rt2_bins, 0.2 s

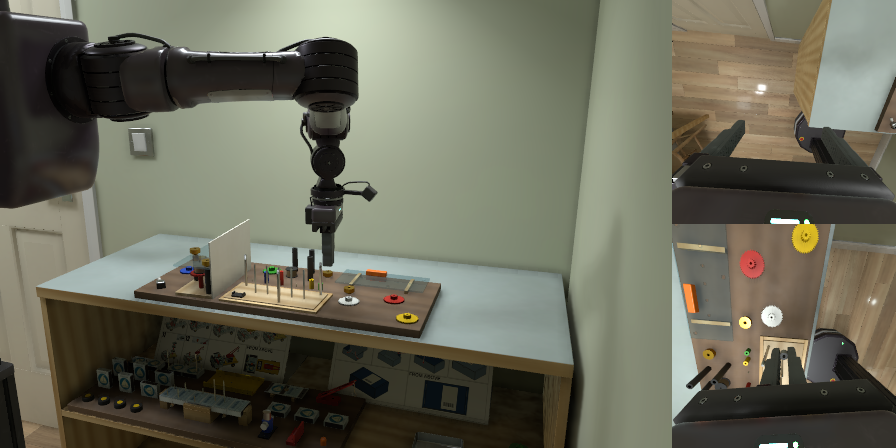R 423 -424 122, 0 0 -100, -99 -17 0, 10. L 481 420 290, 0 0 -100, 0 -100 0, 110. Base. Camera -648 -799 497, 92 31 -25, 32 -95 0

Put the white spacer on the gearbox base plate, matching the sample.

0 128 163 129 128 128 128 255 128 128 128 128 128 128 0 128 128 128
